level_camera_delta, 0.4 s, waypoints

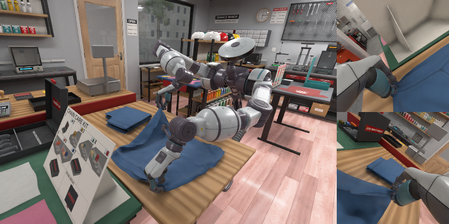R -11 416 1038, -1 100 -2, -87 0 49, 0, tips 23 62 150, 30 82 154, 7 55 152. L -17 536 506, 6 100 6, 70 -9 71, 0, tips 22 -45 154, 32 -63 155, 5 -58 154. Base. Camera 572, 2 39 92, 100 -5 0

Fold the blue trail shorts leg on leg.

R488452487496490502500t502519490i500486495m500496498 L500500500t503468487i497520491m502507496 B500500500
